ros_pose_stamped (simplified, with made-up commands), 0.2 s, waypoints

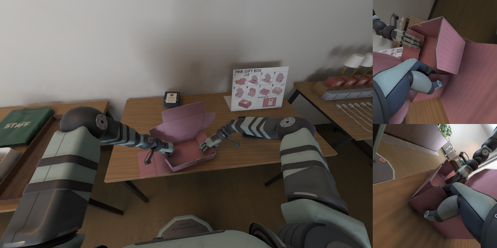R 493 -181 835, -2 13 -99, -21 97 13, 39, tips 13 17 104, 18 69 105, 4 69 105, -10 83 103. L 504 54 834, 23 6 -97, -3 100 6, 0, tips 12 -31 103, 17 -41 104, 5 -40 103, -10 -45 100. Base. Camera 128 -8 1518, 65 -7 -76, -11 -99 0
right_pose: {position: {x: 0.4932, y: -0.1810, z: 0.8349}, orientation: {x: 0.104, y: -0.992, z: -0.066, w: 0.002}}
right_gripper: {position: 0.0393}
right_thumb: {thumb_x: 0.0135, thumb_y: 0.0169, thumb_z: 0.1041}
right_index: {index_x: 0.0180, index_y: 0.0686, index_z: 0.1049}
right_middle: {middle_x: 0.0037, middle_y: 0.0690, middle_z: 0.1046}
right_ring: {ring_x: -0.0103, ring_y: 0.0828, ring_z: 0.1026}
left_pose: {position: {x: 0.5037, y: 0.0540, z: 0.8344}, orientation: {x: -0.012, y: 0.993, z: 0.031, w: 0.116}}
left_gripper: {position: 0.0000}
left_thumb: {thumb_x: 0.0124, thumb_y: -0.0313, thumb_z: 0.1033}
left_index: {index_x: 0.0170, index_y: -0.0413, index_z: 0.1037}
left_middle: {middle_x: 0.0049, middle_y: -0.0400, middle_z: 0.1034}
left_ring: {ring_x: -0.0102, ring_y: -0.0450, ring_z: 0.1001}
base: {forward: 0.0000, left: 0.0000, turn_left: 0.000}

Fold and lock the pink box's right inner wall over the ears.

right_pose: {position: {x: 0.4963, y: -0.1857, z: 0.8311}, orientation: {x: 0.100, y: -0.994, z: -0.052, w: 0.001}}
right_gripper: {position: 0.0235}
right_thumb: {thumb_x: 0.0131, thumb_y: 0.0234, thumb_z: 0.1031}
right_index: {index_x: 0.0171, index_y: 0.0601, index_z: 0.1045}
right_middle: {middle_x: 0.0037, middle_y: 0.0635, middle_z: 0.1043}
right_ring: {ring_x: -0.0103, ring_y: 0.0828, ring_z: 0.1027}
left_pose: {position: {x: 0.5002, y: 0.0550, z: 0.8247}, orientation: {x: -0.011, y: 0.993, z: 0.033, w: 0.108}}
left_thumb: {thumb_x: 0.0165, thumb_y: -0.0608, thumb_z: 0.0875}
left_index: {index_x: 0.0162, index_y: -0.0271, index_z: 0.0962}
left_middle: {middle_x: 0.0043, middle_y: -0.0335, middle_z: 0.0998}
left_ring: {ring_x: -0.0102, ring_y: -0.0458, ring_z: 0.1005}
base: {forward: 0.0000, left: -0.0001, turn_left: 0.000}
